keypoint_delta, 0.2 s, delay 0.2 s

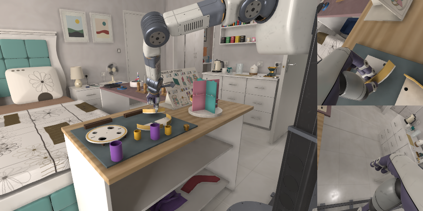R 864 -140 1139, 0 100 0, -19 0 98, 96, tips 15 -12 123, 21 106 124, 4 106 125, -13 107 122, -28 104 102. L -23 344 1046, 0 100 0, 12 0 -99, 0, tips 15 -39 124, 23 -52 126, 7 -52 126, -10 -42 56, -22 -42 51. Base. Camera 403, -1 29 96, 100 3 0

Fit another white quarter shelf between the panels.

R500500500 L499498500501500495500500504t502483494i498509497m498509496r500500501l501501501
